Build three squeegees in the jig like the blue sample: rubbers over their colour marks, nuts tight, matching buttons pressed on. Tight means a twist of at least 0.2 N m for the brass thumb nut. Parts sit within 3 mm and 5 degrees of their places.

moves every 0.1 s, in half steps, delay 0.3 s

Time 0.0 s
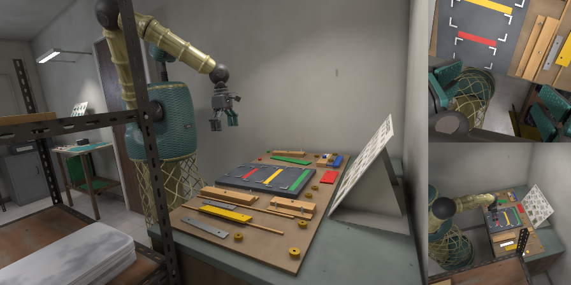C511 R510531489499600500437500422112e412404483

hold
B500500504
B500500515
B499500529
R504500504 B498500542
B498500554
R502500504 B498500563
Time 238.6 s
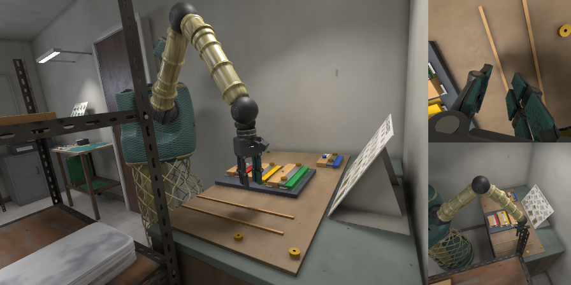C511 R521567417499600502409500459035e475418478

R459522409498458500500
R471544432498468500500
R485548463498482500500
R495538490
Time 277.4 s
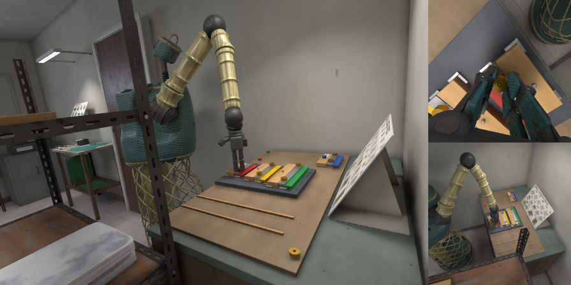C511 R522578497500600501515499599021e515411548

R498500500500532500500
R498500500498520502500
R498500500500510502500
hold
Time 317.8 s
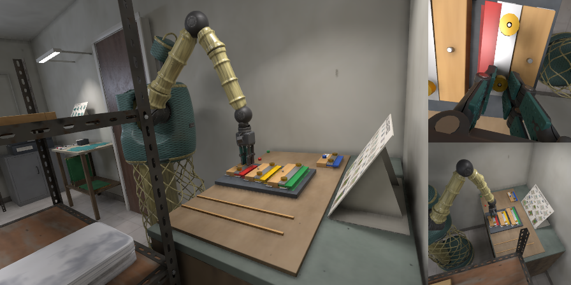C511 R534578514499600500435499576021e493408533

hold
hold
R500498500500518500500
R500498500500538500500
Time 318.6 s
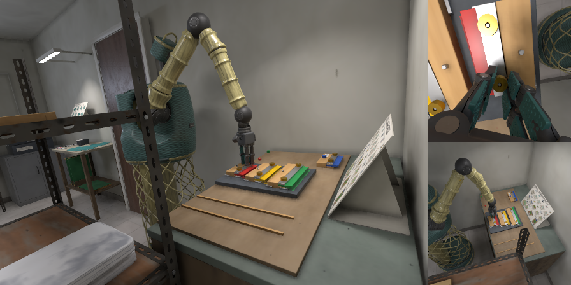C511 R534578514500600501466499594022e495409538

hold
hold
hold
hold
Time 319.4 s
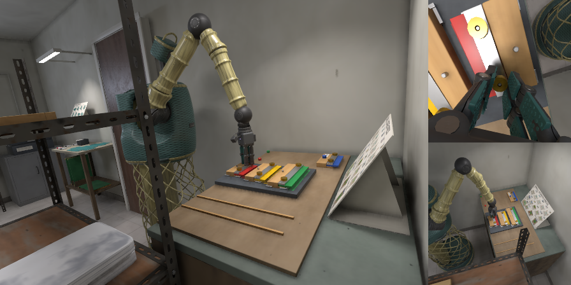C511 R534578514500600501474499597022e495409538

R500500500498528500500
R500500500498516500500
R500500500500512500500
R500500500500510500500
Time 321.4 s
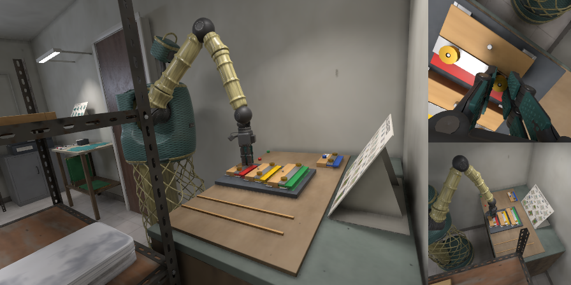C511 R534578514500600500538500593029e499411550

R498478500
R496458496
R478446478500498500500
R456448453500496500500e450462480
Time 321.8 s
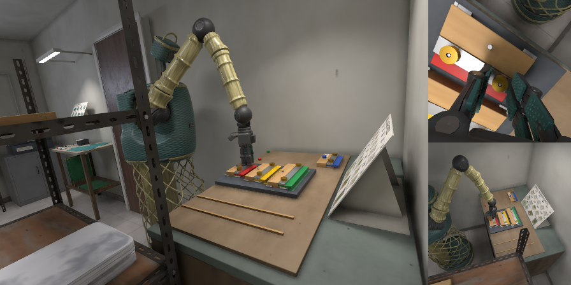C511 R534577514500600501537499593035e498409551

R434470429500494500500e453470444
R423492414500494502500e459480419
R418500408500494502500
R418500408500492500500
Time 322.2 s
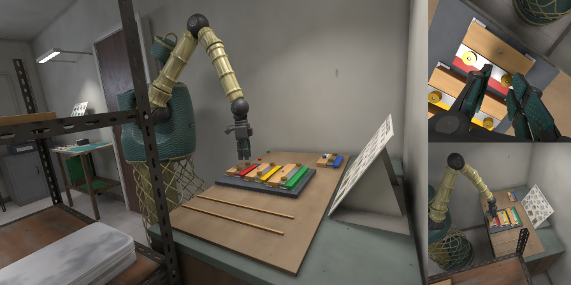C511 R528567507500600500536500593035e488402546

R415500410498492500500
R417502410498494502500
R419502410498494502500
R418500408498492502500e446500424
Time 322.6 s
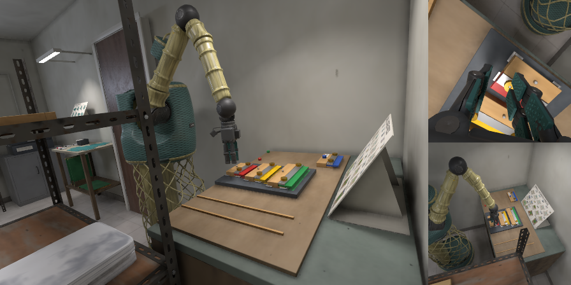C511 R509566487500600501530499595035e477399526

R416500408498492500500e440500425
R414500406498492500500e442504430
R416500408498492502500e445506436
R418498408498494502500
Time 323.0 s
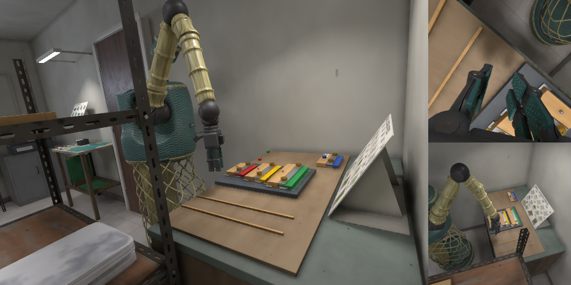C511 R491566468500600501525499597035e464399509

R418498408498494502500
R416500408498492502500
R418500408498492500500
R421504410498494500500e437518445
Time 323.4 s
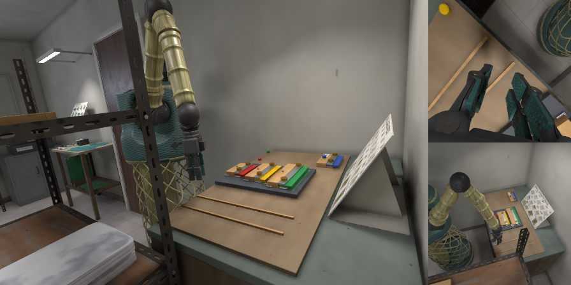C511 R472566448500600501520499598035e450400495

R432524423498494502500e453530442
R451544444e475540442
R476548470498498502500e494536454
R493540491e506528469
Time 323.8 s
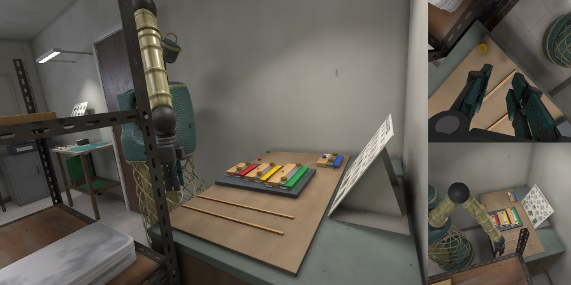C511 R454568429500600501515499599035e437405482

R500520500e509516485
Re506504498
hold
hold
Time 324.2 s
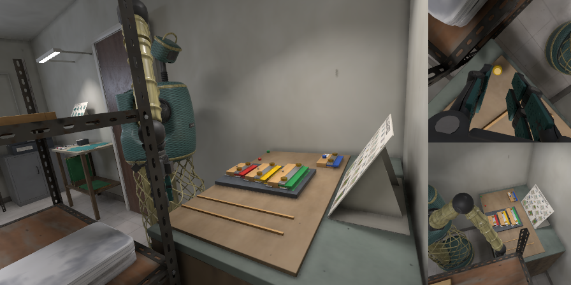C511 R449577423499600501513499599035e436411475

R498516496500500500495
R498532494
R498542494500500498500
R498542496
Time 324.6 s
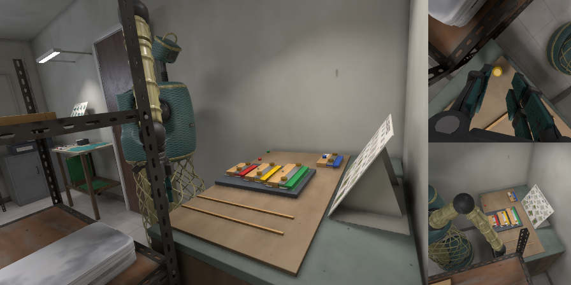C511 R449578423499600500513500599035e436412474

R498536500
R500526502
R500512502
hold
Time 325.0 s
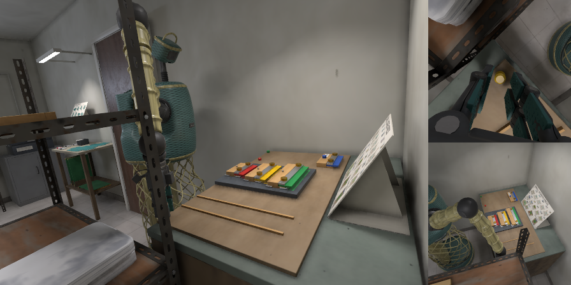C511 R448587422500600501513499599030e436419467

R500498500
hold
R500500502500500500470
hold
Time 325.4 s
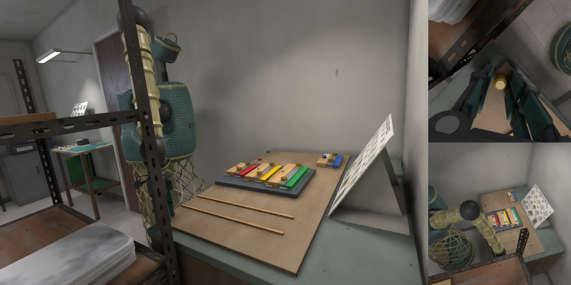C511 R448589422500600500513500599030e437420466

hold
hold
hold
hold
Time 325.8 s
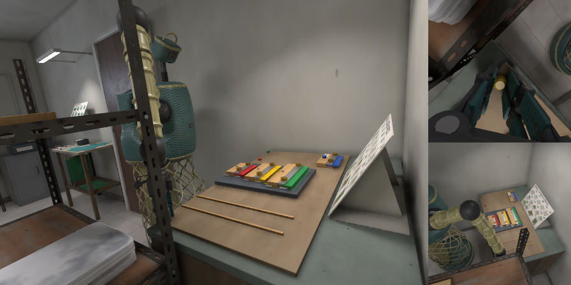C511 R448590422500600500513500599017e436420466

R500494500
R500476500
R502454502
R504424506500498500500
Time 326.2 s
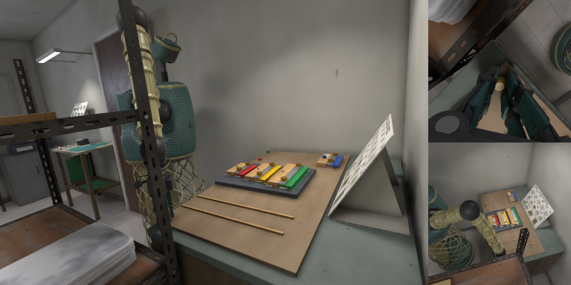C511 R448590422500600500513500599016e436420466

R511404513500494500500
R539412535500480502500
R569436555500466502500e519454563
R590468569500458502500e528472548
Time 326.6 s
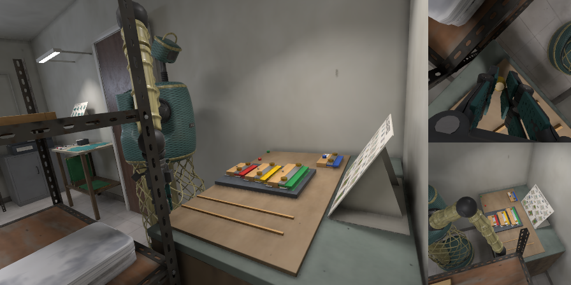C511 R449577422501600500512500599016e435409476

R598490574502454500500
R599500578502452498500
R601500578502452498500
R601500580502452498500
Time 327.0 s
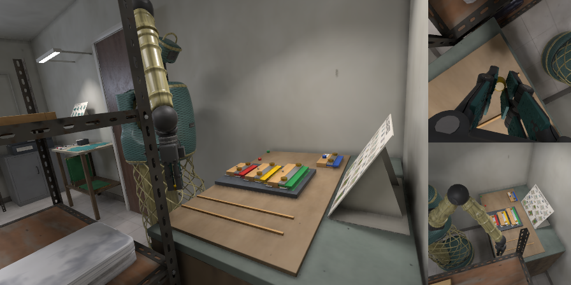C511 R467566436499600500481500598016e442402488

R601500580500452498500e540500527
R601500578500452498500e540502525
R601500578502452500500e542504525
R603500578502454498500e542506523
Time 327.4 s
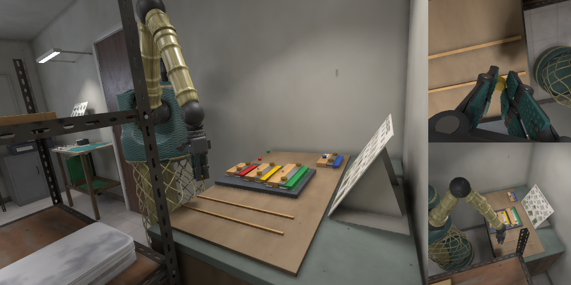C511 R486566451499600500451499587016e453401495

R603498578502454498500e542508523
R601498578502452498500e542510521
R601500578502452498500e544512521
R601500578502452498500e544516519
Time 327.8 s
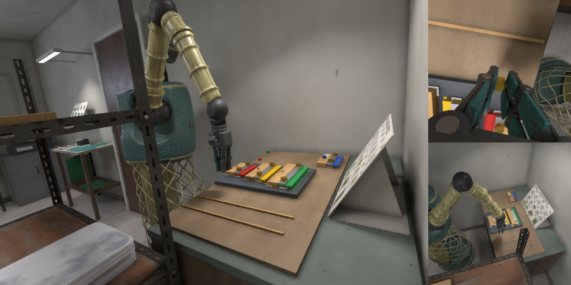C511 R509566468499600500424499564016e464402502

R598502576500454498500e543520517
R586518567500460498500e549528510
R570534553502468498500
R543544531502480498500
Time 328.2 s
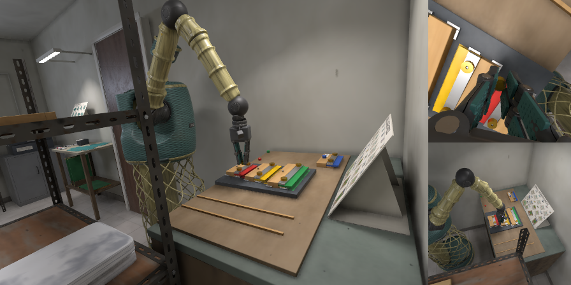C511 R531566484499600500405499533016e474405508

R517540511502492498500
R502522502
hold
R500500502
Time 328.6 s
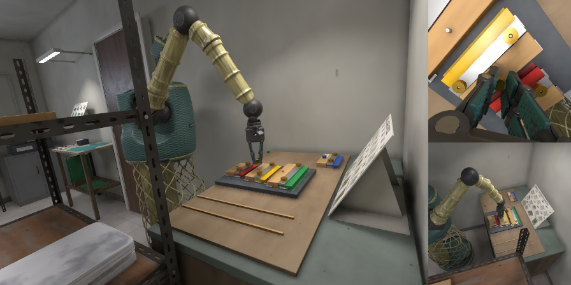C511 R543573494499600501401499513016e484412508

hold
hold
hold
hold
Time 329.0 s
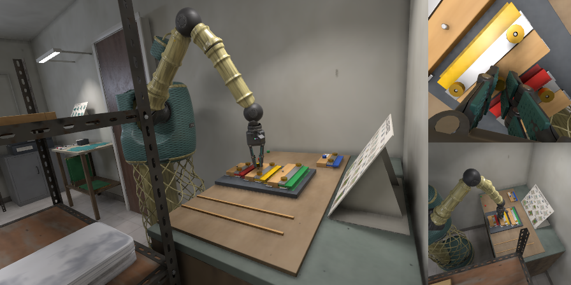C511 R543575494500600501401500513016e485413507

R500502500
R500504502
R500506502
R498506500
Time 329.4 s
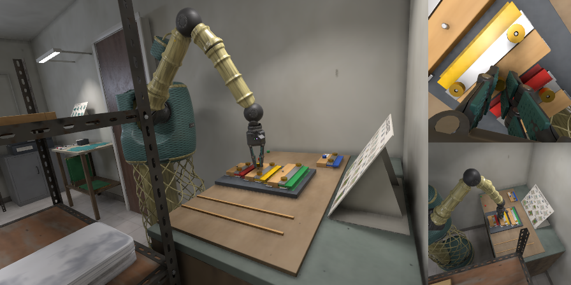C511 R544575494500600501401500513016e485413507

R500506500
R500508500
R500508500
R500510500
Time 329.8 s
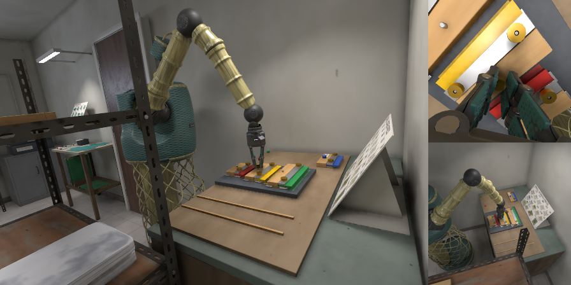C511 R543577494500600501401500513016e486414507

hold
hold
hold
hold
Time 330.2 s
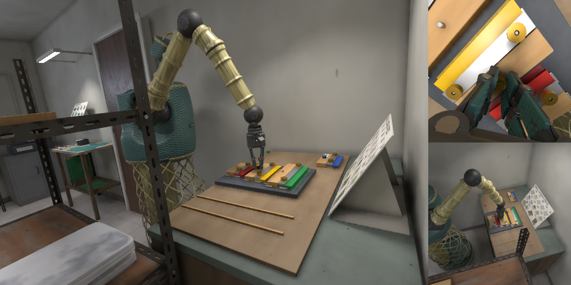C511 R543578494500600501401500513016e487415507

R500502502
R500506502
R500506500
R500510500
